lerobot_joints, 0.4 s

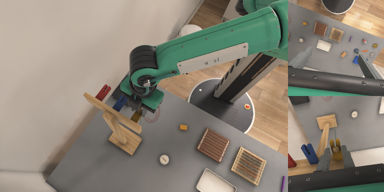R joints 132 -13 125 95 57 63 125, 595 -484 1264, 17 -3 -98, 18 98 0, 27. L joints 133 24 -89 101 -47 100 -99, 417 40 1463, 0 0 -100, 0 100 0, 110. Torso joints 779. Camera 770 -394 1836, -36 -15 -92, -38 93 -1
{"right_j1.pos": 131.6, "right_j2.pos": -12.8, "right_j3.pos": 124.6, "right_j4.pos": 94.9, "right_j5.pos": 57.5, "right_j6.pos": 63.0, "right_j7.pos": 125.2, "right_grip.pos": 25, "left_j1.pos": 133.3, "left_j2.pos": 24.2, "left_j3.pos": -88.7, "left_j4.pos": 100.9, "left_j5.pos": -47.2, "left_j6.pos": 100.0, "left_j7.pos": -98.9, "left_grip.pos": 100, "t1.pos": 778.8}

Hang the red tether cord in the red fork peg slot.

{"right_j1.pos": 132.8, "right_j2.pos": -13.7, "right_j3.pos": 124.2, "right_j4.pos": 97.0, "right_j5.pos": 57.4, "right_j6.pos": 63.2, "right_j7.pos": 124.1, "right_grip.pos": 25, "left_j1.pos": 133.3, "left_j2.pos": 24.3, "left_j3.pos": -88.7, "left_j4.pos": 101.0, "left_j5.pos": -47.2, "left_j6.pos": 100.0, "left_j7.pos": -98.9, "left_grip.pos": 100, "t1.pos": 778.8}
